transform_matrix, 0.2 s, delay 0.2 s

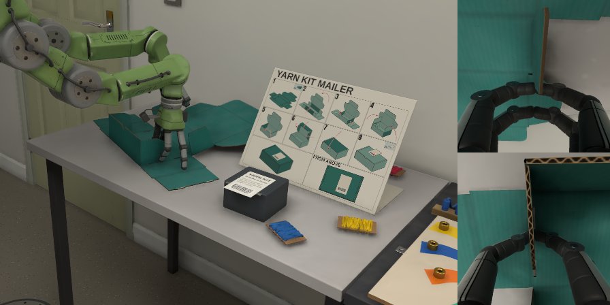R 528 -93 16, -10 1 -100, 4 100 1, 0, tips 18 -7 145, 18 6 147, -18 74 147, -18 -76 145. L 708 139 63, 39 -2 -92, 4 100 0, 0, tips 18 8 130, 18 -4 130, -18 -5 130, -18 6 129. Base. Camera -149 -1330 642, 54 74 -40, 82 -57 5
right matrix: -0.994 0.040 -0.099 0.528 0.039 0.999 0.012 -0.093 0.099 0.008 -0.995 0.016; gripper: 0.000; thumb: 0.018 -0.007 0.145; index: 0.018 0.006 0.147; middle: -0.018 0.074 0.147; ring: -0.018 -0.076 0.145
left matrix: -0.919 0.042 0.391 0.708 0.037 0.999 -0.021 0.139 -0.392 -0.004 -0.920 0.063; gripper: 0.000; thumb: 0.018 0.008 0.130; index: 0.018 -0.004 0.130; middle: -0.018 -0.005 0.130; ring: -0.018 0.006 0.129
base: 0.000 0.000 0.000

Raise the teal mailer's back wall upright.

right matrix: -0.992 0.043 -0.119 0.525 0.042 0.999 0.008 -0.095 0.119 0.003 -0.993 -0.001; thumb: 0.018 0.006 0.139; index: 0.018 0.000 0.145; ring: -0.018 -0.074 0.147
left matrix: -0.883 0.043 0.468 0.668 0.036 0.999 -0.023 0.141 -0.468 -0.003 -0.884 0.086; thumb: 0.018 -0.006 0.120; index: 0.018 0.016 0.115; middle: -0.018 0.017 0.114; ring: -0.018 -0.015 0.115
